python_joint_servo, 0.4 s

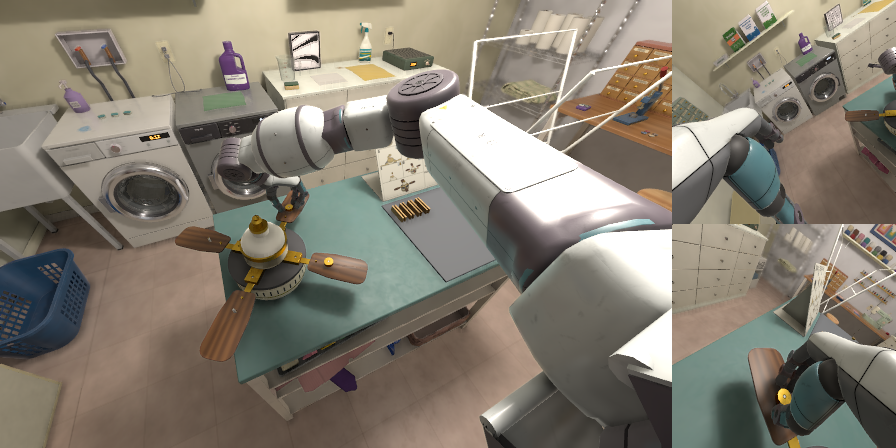R joints 104 23 -110 78 68 -98 140, 791 -157 121, 0 -1 -100, 14 -99 1, 29, tips 21 33 153, 34 83 155, 9 83 154. L joints 13 84 46 125 90 -98 31, 455 477 557, 0 0 -100, -100 0 0, 119, tips 21 14 152, 30 -130 154, 6 -130 154. Torso joints 528. Base. Head -25 46. Camera 151 -34 685, 63 -29 -72, -42 -91 0
right.servo_j([1.817, 0.394, -1.924, 1.370, 1.194, -1.714, 2.446])
right.gripper.move(0.029)
right.move_thumb(0.021, 0.033, 0.153)
right.move_index(0.034, 0.083, 0.155)
right.move_middle(0.009, 0.083, 0.154)
left.servo_j([0.234, 1.461, 0.800, 2.179, 1.565, -1.709, 0.533])
left.gripper.move(0.119)
left.move_thumb(0.021, 0.014, 0.152)
left.move_index(0.030, -0.130, 0.154)
left.move_middle(0.006, -0.130, 0.154)
torso.move(0.528)
base.move(0.000, 0.000, 0.000)
head.move(-0.437, 0.804)

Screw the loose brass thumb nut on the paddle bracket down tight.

right.servo_j([1.899, 0.577, -2.039, 1.656, 0.901, -1.260, 1.881])
right.gripper.move(0.030)
right.move_thumb(0.022, 0.032, 0.153)
right.move_middle(0.009, 0.084, 0.154)
left.servo_j([0.231, 1.462, 0.796, 2.179, 1.562, -1.706, 0.533])
torso.move(0.529)
head.move(-0.436, 0.804)
